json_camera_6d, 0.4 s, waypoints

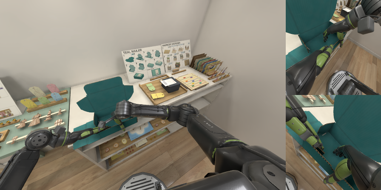R -147 181 595, 9 79 61, -65 -42 63, 89, tips 15 -5 124, 22 99 125, 4 99 125, -13 100 121, -28 99 105. L -222 251 474, 64 74 21, -22 43 -87, 28, tips 55 -104 74, 27 -145 96, 4 -150 106, -17 -142 101, -40 -122 86. Base. Camera 1403, 0 -73 -68
{"right": {"position": [-0.147, 0.181, 0.595], "rotation": [-0.757, 0.451, -0.472, -0.647, -0.424, 0.634], "gripper": 0.089, "thumb": [0.015, -0.005, 0.124], "index": [0.022, 0.099, 0.125], "middle": [0.004, 0.099, 0.125], "ring": [-0.013, 0.100, 0.121], "little": [-0.028, 0.099, 0.105]}, "left": {"position": [-0.222, 0.251, 0.474], "rotation": [0.737, -0.510, -0.444, -0.225, 0.434, -0.872], "gripper": 0.028, "thumb": [0.055, -0.104, 0.074], "index": [0.027, -0.145, 0.096], "middle": [0.004, -0.150, 0.106], "ring": [-0.017, -0.142, 0.101], "little": [-0.040, -0.122, 0.086]}, "base": [0.000, 0.000, 0.000]}

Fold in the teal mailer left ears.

{"right": {"position": [-0.145, 0.190, 0.602], "rotation": [-0.755, 0.451, -0.477, -0.646, -0.386, 0.658], "gripper": 0.095, "thumb": [0.015, -0.005, 0.124], "index": [0.022, 0.099, 0.125], "middle": [0.005, 0.113, 0.125], "ring": [-0.013, 0.100, 0.122], "little": [-0.028, 0.099, 0.105]}, "left": {"position": [-0.238, 0.231, 0.459], "rotation": [0.736, -0.510, -0.445, -0.227, 0.433, -0.872], "gripper": 0.028, "thumb": [0.056, -0.104, 0.074], "index": [0.026, -0.142, 0.098], "middle": [0.004, -0.153, 0.102], "ring": [-0.017, -0.145, 0.097], "little": [-0.040, -0.123, 0.085]}, "base": [0.000, 0.000, 0.000]}
